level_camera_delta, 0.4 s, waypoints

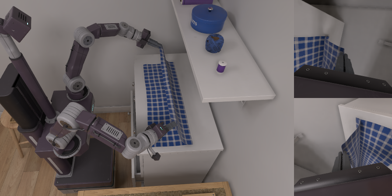R 119 810 520, 68 38 63, -47 88 -3, 2. L 83 812 1130, 88 47 -1, 47 -88 3, 2. Camera 1842, 0 76 65, 100 0 0

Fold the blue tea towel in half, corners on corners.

R427562496499499507498 L428563495500501507498
